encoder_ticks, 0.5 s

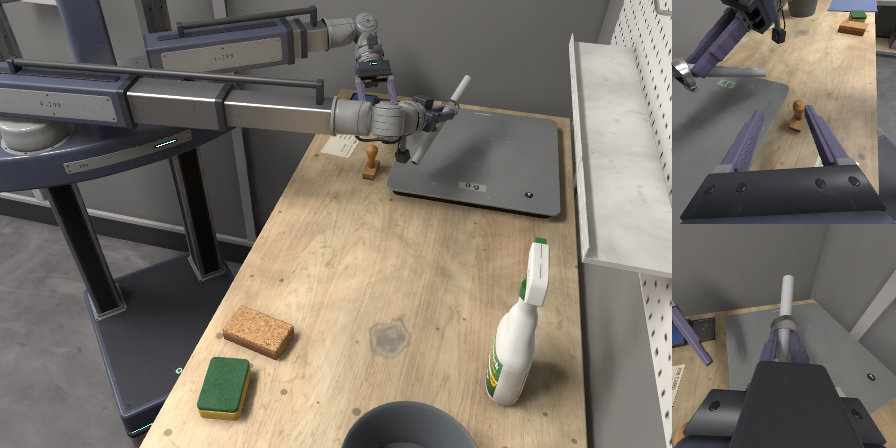R joints -51 173 191 66 -62 -78, 446 635 161, -34 87 -36, 93 36 0, 18. L joints 79 14 37 58 -97 86, 330 545 122, 80 -29 -52, -34 -94 0, 60. Torso joints 658. Camera 1301 -117 816, -66 36 -66, 49 87 -1
1464,173,191,2801,1343,1157,18,2942,14,37,2709,942,3023,60,658

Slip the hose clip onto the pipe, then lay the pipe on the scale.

1322,177,194,2541,1602,1475,0,2963,2,18,2634,977,3036,60,658
